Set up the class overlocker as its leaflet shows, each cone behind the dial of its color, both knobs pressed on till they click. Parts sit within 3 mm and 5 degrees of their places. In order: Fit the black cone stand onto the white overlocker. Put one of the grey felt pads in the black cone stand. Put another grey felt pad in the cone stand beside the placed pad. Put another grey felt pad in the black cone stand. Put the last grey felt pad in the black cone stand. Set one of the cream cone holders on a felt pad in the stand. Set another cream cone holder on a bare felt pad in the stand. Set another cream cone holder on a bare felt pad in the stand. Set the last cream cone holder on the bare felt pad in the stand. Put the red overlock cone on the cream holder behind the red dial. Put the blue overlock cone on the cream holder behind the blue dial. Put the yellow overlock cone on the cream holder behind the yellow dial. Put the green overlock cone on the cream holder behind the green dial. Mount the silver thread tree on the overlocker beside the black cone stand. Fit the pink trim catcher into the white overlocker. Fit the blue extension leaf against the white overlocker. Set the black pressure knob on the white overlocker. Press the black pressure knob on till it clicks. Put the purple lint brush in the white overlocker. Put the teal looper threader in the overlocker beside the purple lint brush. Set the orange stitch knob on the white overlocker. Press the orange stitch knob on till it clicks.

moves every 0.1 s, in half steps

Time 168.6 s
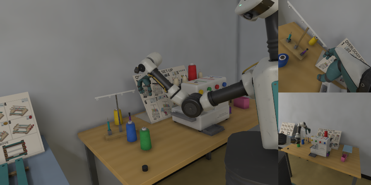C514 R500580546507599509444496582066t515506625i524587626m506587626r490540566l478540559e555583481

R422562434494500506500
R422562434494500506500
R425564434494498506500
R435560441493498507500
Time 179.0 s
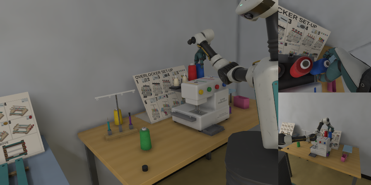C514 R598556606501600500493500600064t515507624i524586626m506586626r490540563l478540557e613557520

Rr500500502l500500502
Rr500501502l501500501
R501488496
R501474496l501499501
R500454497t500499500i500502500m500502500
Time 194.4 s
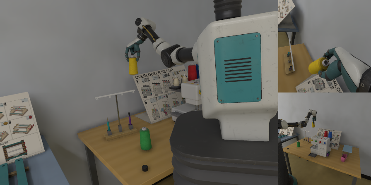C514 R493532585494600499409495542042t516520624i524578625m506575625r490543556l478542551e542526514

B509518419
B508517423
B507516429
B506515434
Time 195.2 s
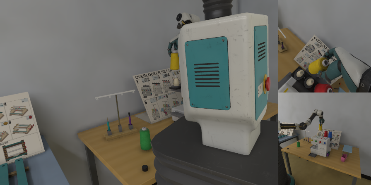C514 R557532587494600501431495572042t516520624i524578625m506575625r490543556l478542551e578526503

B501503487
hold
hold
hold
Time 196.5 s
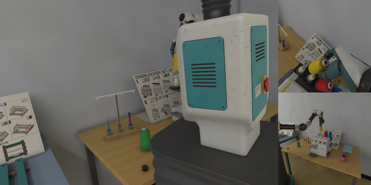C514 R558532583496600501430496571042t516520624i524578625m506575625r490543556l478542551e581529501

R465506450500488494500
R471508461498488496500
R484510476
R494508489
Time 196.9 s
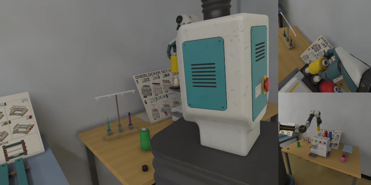C514 R552535576499600500425499566042t516520624i524578625m506575625r490543556l478542551e584535500

R500504494500500500500
hold
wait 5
R501494496
hold
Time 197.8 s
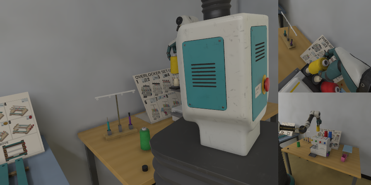C514 R552536576499600500425499566042t516520624i524578625m506575625r490543556l478542551e585536499

hold
R500494497
hold
hold
R501500496499500499500
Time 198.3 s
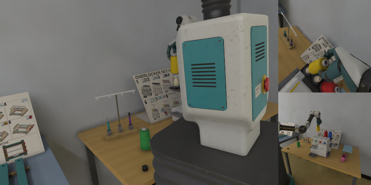C514 R552535576499600500425499566042t516520624i524578625m506575625r490543556l478542551e585535500

R501504496496500499500
R501510496
R500514497
R501520496
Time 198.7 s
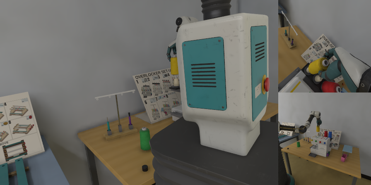C514 R553538576500600498425501566042t516520624i524578625m506575625r490543556l478542551e585536499

R501526496
R501542496
R500556497
R501560496
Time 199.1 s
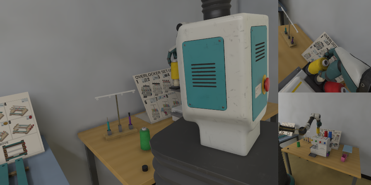C514 R553546576500600498425501566042t516520624i524578625m506575625r490543556l478542551e590540497

R501550496
R500532494
R498518496t500515497i499492499m500493498
Rt500505500i500497500m500498500
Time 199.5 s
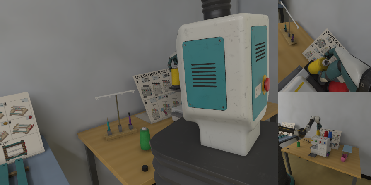C514 R553555576500600498425501566042t516520624i524578625m506575625r490543556l478542551e595543495

Rt500499500i500501500m500501500
Rt500497500i500503500m500503500
Rt500496500i500505500m500505500
Rt500489500i500511500m500511500r500498504l500499502
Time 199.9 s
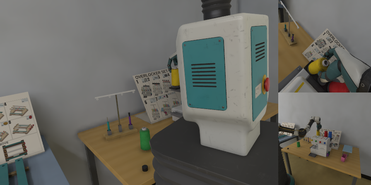C514 R553555576500600498425501566048t515516624i524581626m506578625r490543556l478542551e595543495

Ri500506500m500508500l501498505
Rt500493500r500498507l500499504
Rt500498500r500500504
Ri500499500r500500502l501498503
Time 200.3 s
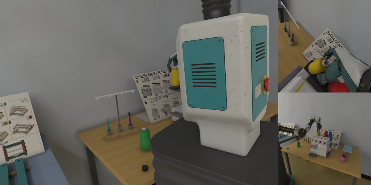C514 R553555576500600498425501566065t515507624i524587626m506586625r490541562l478540555e595543495

Rr500500502l501498503
Rr500500502l501499503
Rr500500502
Rr500500502
Rl500500501
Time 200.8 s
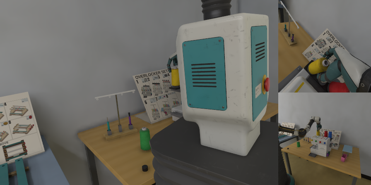C514 R553555576500600498425501566064t515507625i524586626m506586625r490541565l479539559e595543495

hold
R501486496r500499501
R501466496
R500450494t500499500i500501500m500501500
R494444492500498500500
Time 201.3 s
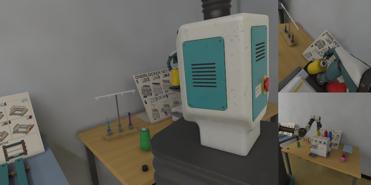C514 R553550576500600498425501566064t515507625i524586626m506586625r490540566l479539560e593541496

R480456475500494503500
R458478452500490503500
R440502429500486503500
R431518415500486503500
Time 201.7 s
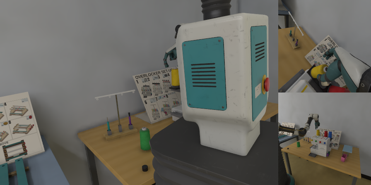C514 R545546568499600498421500561066t515507625i524587626m506587625r490540566l479539560e594542496

R428528410500484503500
R428536410499484501500
R431542413500484500500
R433548414500486500500
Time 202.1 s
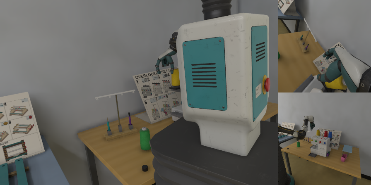C514 R532553551498600499415499553066t515507625i524587626m506587625r490540566l479539560e600548492

R436550414501486501500
R437554415500486503500
R439558417499484501500
R440562418500484500500
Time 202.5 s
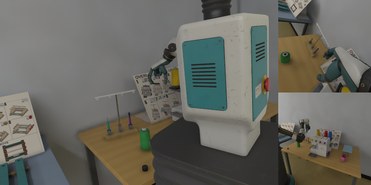C514 R519564535498600499410499544066t515506625i524587626m506587625r490540566l479539560e598558487

R441566417500484500500
R444568419500486500500
R446568421500486500500
R447572422501486499500
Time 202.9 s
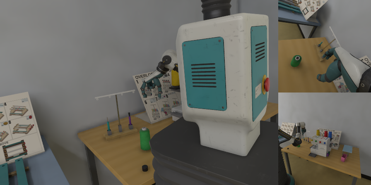C514 R508578520498600499406498535066t515506625i524587626m506587625r490540566l479539560e585576476

R450574425501484499500
R451576423501484499500
R457574429501484499500
R462568439501486499500
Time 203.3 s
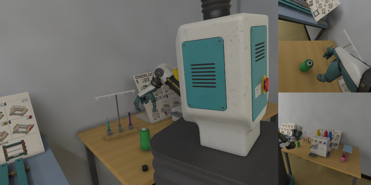C514 R499593506499600499403499525066t515506625i524587626m506587625r490540566l479539560e570591458

R473554455501488499500
R484532474501490499500
R494516486
hold
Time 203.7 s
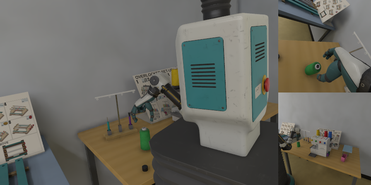C514 R495601500500600500402500518066t515506625i524587626m506587625r490540566l479539560e565594448

R498498496500498500500
hold
hold
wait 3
R500496500
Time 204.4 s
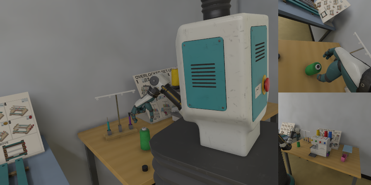C514 R495602500500600500401500517066t515506625i524587626m506587625r490540566l479539560e564594448

hold
hold
R500498497
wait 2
R498514496
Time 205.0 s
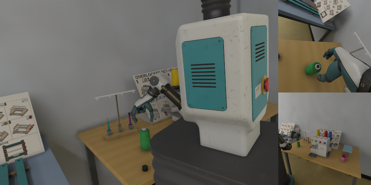C514 R495602500500600500402500517066t515506625i524587626m506587625r490540566l479539560e565594448

R498532496
R498554496
R500562497501502499500t500505500i500496500m500495500
R500560497
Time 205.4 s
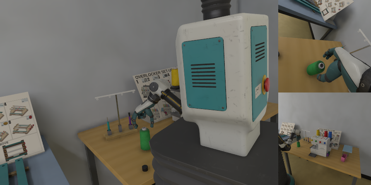C514 R495611500500600500402500518065t515507625i524587626m506586625r490540566l479539560e566596444

R500550497i500496500m500495500
R499534499t499500500i499500500m500499500
R500520497t500505500i500497500m500497500r500500499l500501499
R500506497t500502500m500499500r500501500l500501500
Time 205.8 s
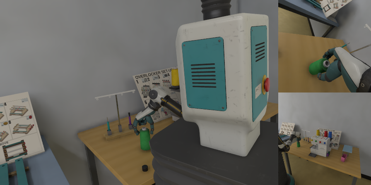C514 R495619500500600500402500518057t515511625i523583626m506582625r490540566l479539559e567597441

Rt500507500i500496500m500496500r500500499l500500499
Rt500499500i500499500m500499500r500500501l500500501
Rt500505499i500497499m500497499r500500499l501500500
Rt501512498i499493499m500493498r500500497l501500498
Rt501520497i499490499m500490498
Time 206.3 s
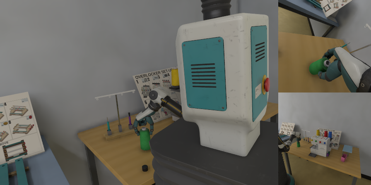C514 R495619500500600500402500518046t515517624i524578625m506578625r490540565l479539559e567597441

Rt501519496i499491499m500490498r500500497l501500497
Rt501519496i499490499m500490498r500500497l501500497
Rt501519496m500489498
Ri499490499r500500497l500500498
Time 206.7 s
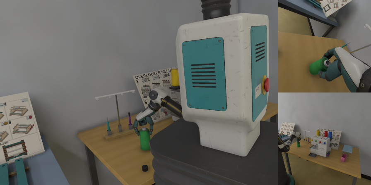C514 R495619500500600500402500518043t516519624i523577625m506577625r490540561l480539555e567597441

Rr500500497l500500498
hold
R499494499r500501498l500501498
R500478500
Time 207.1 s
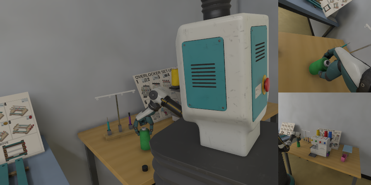C514 R495619500500600500402500518043t516518624i523577625m506577625r491540558l479540553e567597441

R504456504501500501500
R515428517504502504500r499501499l500501499
R526406530506504506500
R535392542504506504500
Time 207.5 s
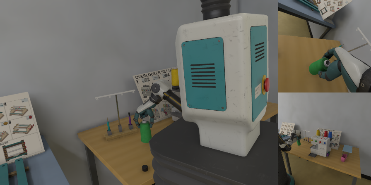C514 R497608503498600503402498519043t516518624i523577625m506577625r490541557l479541552e571595448

R539390546503506503500t500519496r500501499l500501499
R539392549503506503500
R541390550503506503500
R541394550500506503500
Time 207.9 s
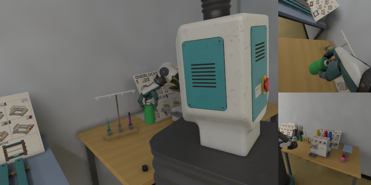C514 R505587513497600505403496523043t515518624i523577625m506577625r490542556l478542551e583584467

R542396551500506503500
R544398553500506503500
R545398554501508501500
R548400557501508501500
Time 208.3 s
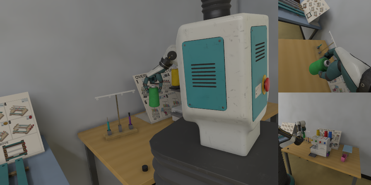C514 R514567524495600505404494528043t515518624i523577625m506577625r490542556l478542551e599563484

R547402558501508501500
R550404561500510500500
R551406562499510501500
R554410565500510500500
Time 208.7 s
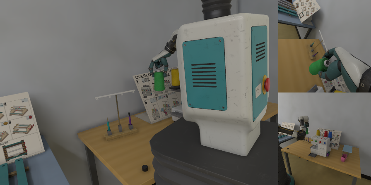C514 R524549536495600505406494533043t515518624i523577625m506577625r490542556l478542551e607544490

R557412568501510501500
R557416568500512500500
R561420572500512500500
R563428573500512500500
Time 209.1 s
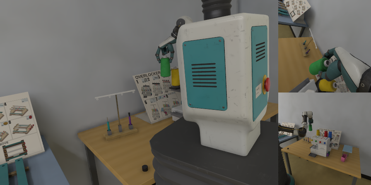C514 R535533550495600505409493540043t515518624i523577625m506577625r490542556l478542551e601538495

R567432578500514500500
R568442579499516499500
R571452582499518499500
R574468582497518497500
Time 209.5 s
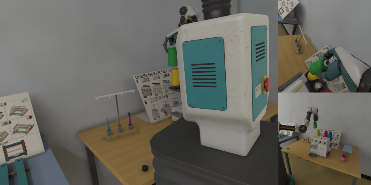C514 R549522566495600504414493550043t515518624i523577625m506577625r490542556l478542551e588532500

R574486582498520496500
R573516577497520494500
R565542571497522494500
R548564548496518493500
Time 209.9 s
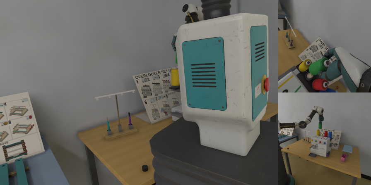C514 R563524582497600501421497561043t515518624i523577625m506577625r490542556l478542551e579520502

R529572528497514492500
R512560511t502519496m499489497r500501499
R504536501
R500512494501502499500
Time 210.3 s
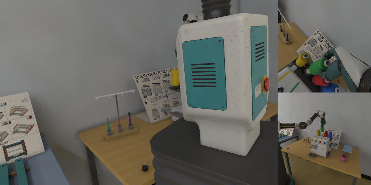C514 R567536586500600499424501565043t515518624i523577625m506577625r490543556l478542551e580523502

hold
hold
hold
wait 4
R500496492
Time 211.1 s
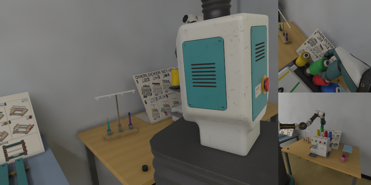C514 R567537586501600499425501566043t515518624i523577625m506577625r490543556l478542551e581525502

hold
R501496493
hold
hold
R501502493501500501500
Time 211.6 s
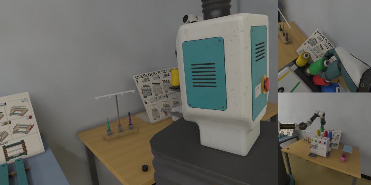C514 R567537586501600499425501566043t515518624i523577625m506576625r490543556l478542551e581525502

R504506493503500503500
R505512491503500503500t500519496i500490498
R504514493
R500522494
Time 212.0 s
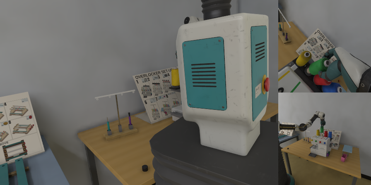C514 R568540585499600501425499566043t515518624i524576625m506576625r490543556l478542551e586529501

R498530496
R500546494
R500556494
R503556494
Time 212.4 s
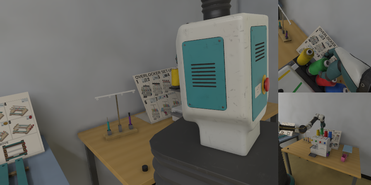C514 R567549585499600501425499566043t515518624i524576625m506577625r490543556l478542551e591534499

R500546494
R500528494
R500516494t501515498i499493499m500492498
Rt500505500i500498500m500497500
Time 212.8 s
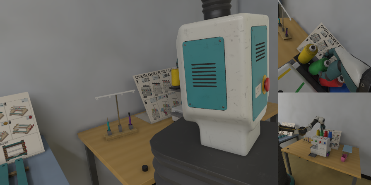C514 R568556585499600501425499566043t515518624i524576625m506577625r490543556l478542551e595538497

Rt500499500i500501500m500501500
Rt500497500i500503500m500503500
Rt500496500i500505500m500505500
Rt500490500i500510500m500510500r500498504l500498504
